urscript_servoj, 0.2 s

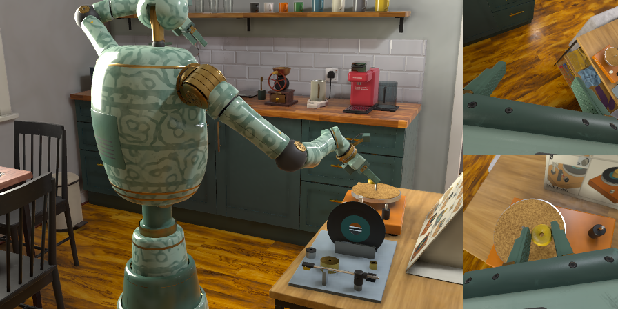R joints 39 37 -39 78 30 -76 -97, 619 -408 146, 62 -38 -69, -52 -86 0, 34. L joints 18 124 16 121 -80 66 7, 411 320 582, 66 -16 -73, -24 -97 -1, 110. Torso joints 422. Base. Camera -807 -1450 724, 59 76 -28, 79 -62 -1
servoj([0.6867, 0.6457, -0.6735, 1.3661, 0.5236, -1.3290, -1.6948]) # right
rq_move(176) # right
servoj([0.3105, 2.1703, 0.2706, 2.1180, -1.3953, 1.1457, 0.1186]) # left
rq_move(0) # left
set_torso([0.422])
set_base([0.000, 0.000, 0.0000])

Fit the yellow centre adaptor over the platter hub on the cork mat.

servoj([0.6950, 0.6392, -0.6760, 1.3442, 0.5184, -1.3215, -1.6950]) # right
rq_move(254) # right
servoj([0.3101, 2.1695, 0.2705, 2.1174, -1.3949, 1.1458, 0.1176]) # left
set_base([0.000, 0.000, 0.0001])
